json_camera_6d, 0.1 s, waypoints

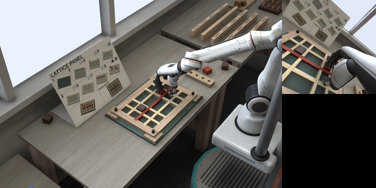R 129 -18 1914, -1 73 68, -74 -46 49, 49, tips 21 31 177, 33 101 178, 9 102 178, -14 57 93, -30 55 85. Base. Camera 1318, 0 -74 -67
{"arm": {"position": [0.129, -0.018, 1.914], "rotation": [-0.668, 0.502, -0.550, -0.744, -0.457, 0.487], "gripper": 0.049, "thumb": [0.021, 0.031, 0.177], "index": [0.033, 0.101, 0.178], "middle": [0.009, 0.102, 0.178], "ring": [-0.014, 0.057, 0.093], "little": [-0.030, 0.055, 0.085]}, "base": [0.000, 0.000, 0.000]}

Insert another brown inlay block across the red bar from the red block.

{"arm": {"position": [0.129, -0.023, 1.908], "rotation": [-0.659, 0.505, -0.557, -0.752, -0.446, 0.486], "gripper": 0.049, "thumb": [0.021, 0.031, 0.177], "index": [0.034, 0.101, 0.178], "middle": [0.009, 0.101, 0.178], "ring": [-0.014, 0.057, 0.093], "little": [-0.029, 0.055, 0.084]}, "base": [0.000, 0.000, 0.001]}
